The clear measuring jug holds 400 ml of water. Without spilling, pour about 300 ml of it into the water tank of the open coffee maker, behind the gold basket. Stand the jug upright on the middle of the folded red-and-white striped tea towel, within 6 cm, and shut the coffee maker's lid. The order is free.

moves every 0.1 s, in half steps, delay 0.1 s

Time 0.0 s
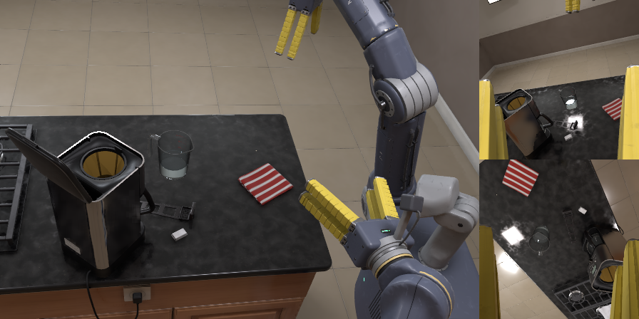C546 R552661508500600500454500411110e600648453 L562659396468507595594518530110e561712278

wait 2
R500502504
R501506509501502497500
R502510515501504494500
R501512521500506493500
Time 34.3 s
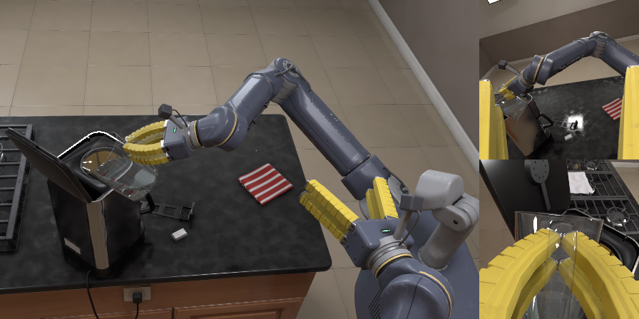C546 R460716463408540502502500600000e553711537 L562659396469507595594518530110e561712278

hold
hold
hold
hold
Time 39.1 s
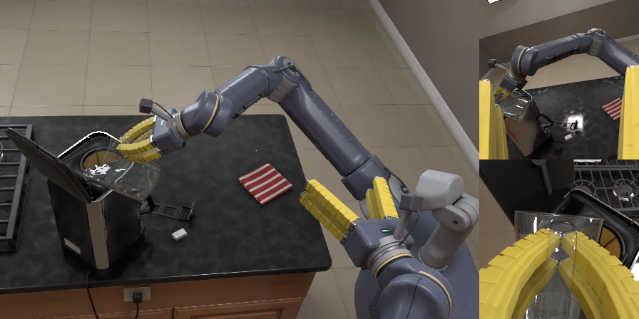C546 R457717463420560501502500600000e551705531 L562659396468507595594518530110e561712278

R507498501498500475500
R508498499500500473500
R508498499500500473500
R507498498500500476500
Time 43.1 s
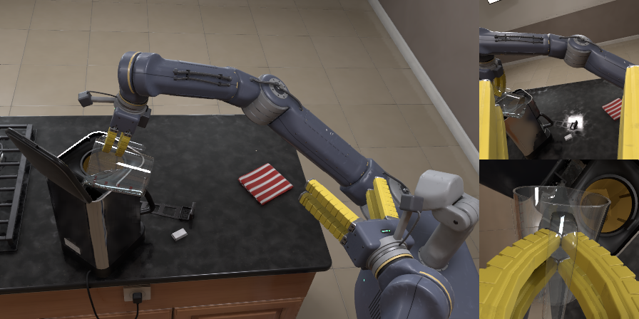C546 R451717463469595501502500600000e539696499 L562659396468507595594518530110e561712278

R534500501501500533500e543496594
R531498498499500537500e541504587
R523500499499500537500e531514573
R508500499499500537500e523520558
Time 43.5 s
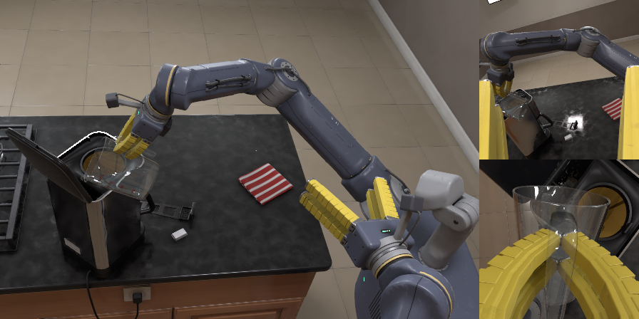C546 R458718463445583502502499600000e549697521 L562659396469507595594518530110e561712278

R497498500499498537500e516522546
R492498501499498537500
R494498500501500535500
R503498500501500533500
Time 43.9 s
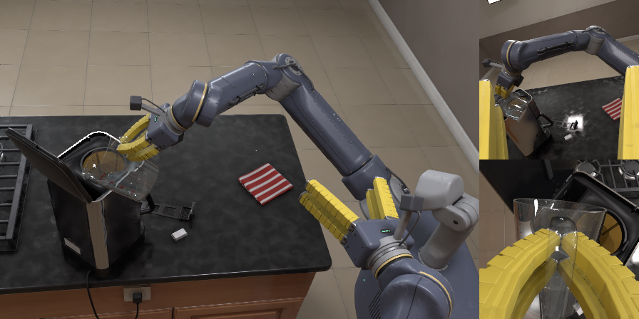C546 R457718463427568501502500600000e551701528 L562659396469507595594518530110e561712278

R513496498500500530500
R513496501500500518500
hold
hold
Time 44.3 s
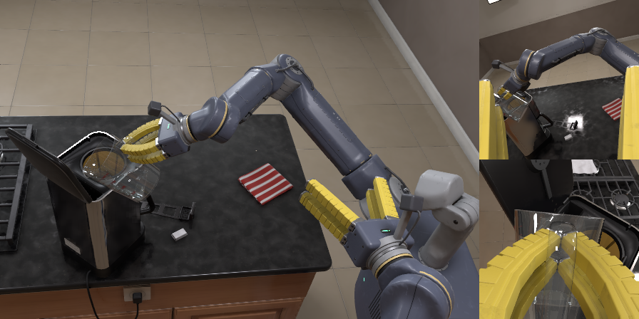C546 R459717463414552502502500600000e553705534 L562659396469507595594518530110e561712278

hold
R500498500
hold
hold
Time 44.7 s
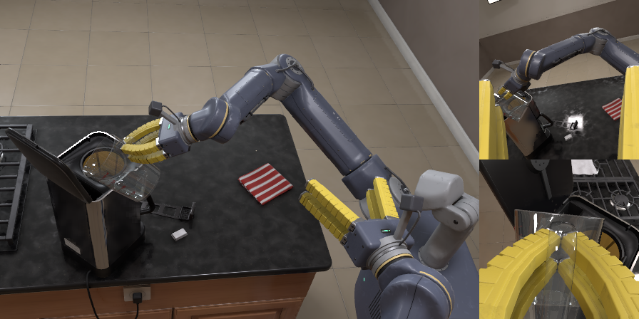C546 R459717463414552502502500600000e553705534 L562659396469507595594518530110e561712278

hold
hold
hold
hold
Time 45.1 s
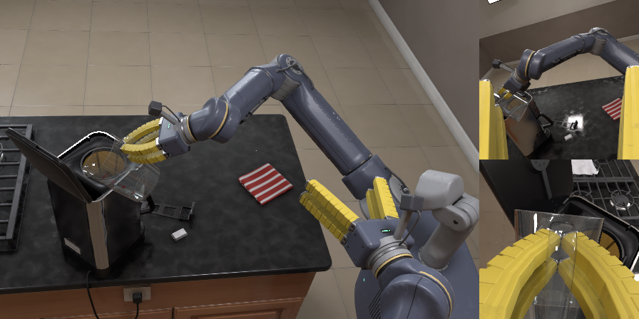C546 R459717463414552502502500600000e553705534 L562659396469507595594518530110e561712278

hold
hold
hold
hold
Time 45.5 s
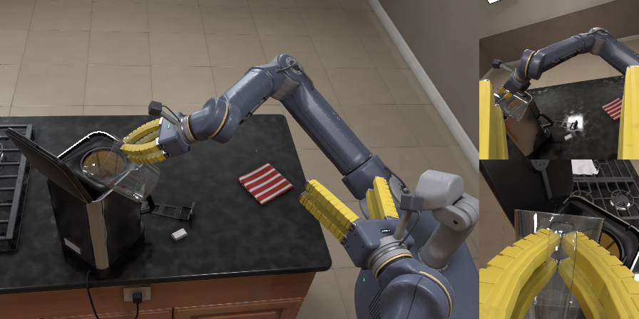C546 R459717463414552502502500600000e553705534 L562659396469507595594518530110e561712278

hold
hold
hold
hold
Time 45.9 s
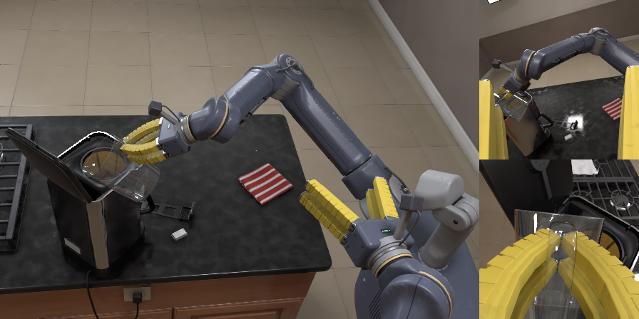C546 R459717463414552502502500600000e553705534 L562659396469507595594518530110e561712278

hold
hold
hold
hold
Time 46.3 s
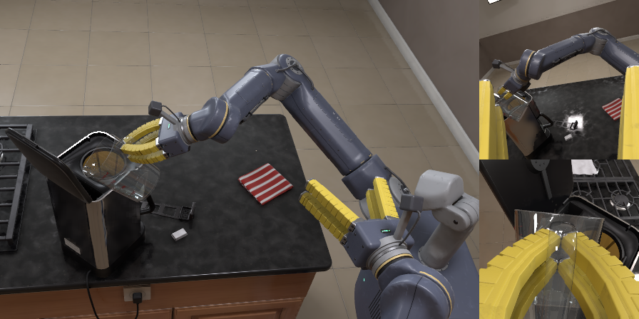C546 R459717463414552502502500600000e553705534 L562659396469507595594518530110e561712278

hold
hold
hold
R503498500499498504500
